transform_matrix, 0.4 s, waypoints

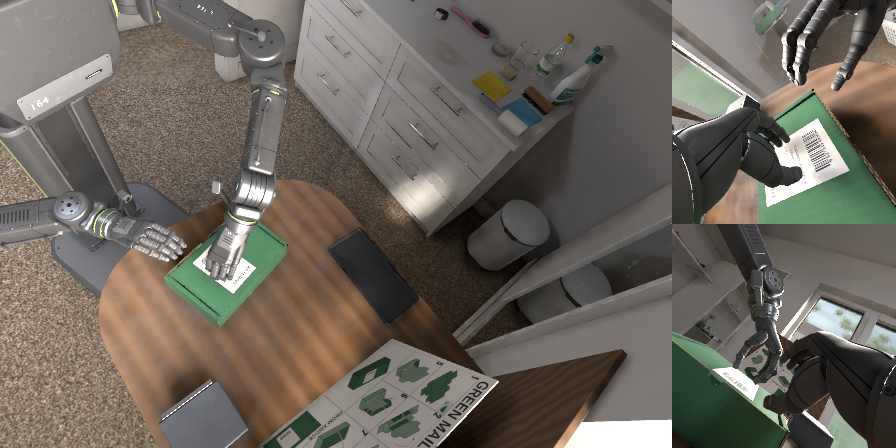R 455 -91 116, 82 22 -54, 53 11 84, 47, tips 12 10 104, 18 70 105, 3 69 105, -10 68 102, -23 70 92. L 542 -44 90, 1 0 -100, -15 99 0, 36, tips 13 -16 104, 18 -63 105, 3 -66 106, -10 -64 102, -23 -66 92. Base. Camera 787 -272 888, -11 51 -86, 81 55 22
right matrix: -0.239 0.527 0.816 0.455 0.971 0.106 0.216 -0.091 0.027 0.843 -0.537 0.116; gripper: 0.047; thumb: 0.012 0.010 0.104; index: 0.018 0.070 0.105; middle: 0.003 0.069 0.105; ring: -0.010 0.068 0.102; little: -0.023 0.070 0.092
left matrix: -0.988 -0.153 0.008 0.542 -0.153 0.988 0.004 -0.044 -0.009 0.003 -1.000 0.090; gripper: 0.036; thumb: 0.013 -0.016 0.104; index: 0.018 -0.063 0.105; middle: 0.003 -0.066 0.106; ring: -0.010 -0.064 0.102; little: -0.023 -0.066 0.092
base: 0.000 0.000 0.000

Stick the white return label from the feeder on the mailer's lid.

right matrix: -0.529 0.543 0.653 0.461 0.849 0.343 0.403 -0.143 -0.005 0.767 -0.642 0.121; gripper: 0.057; thumb: 0.012 0.002 0.104; index: 0.017 0.077 0.105; middle: 0.003 0.076 0.105; ring: -0.010 0.077 0.102; little: -0.022 0.076 0.092
left matrix: -0.988 -0.152 0.003 0.531 -0.152 0.988 0.004 -0.044 -0.003 0.004 -1.000 0.085; gripper: 0.035; middle: 0.003 -0.063 0.106; ring: -0.010 -0.063 0.102; little: -0.024 -0.066 0.092
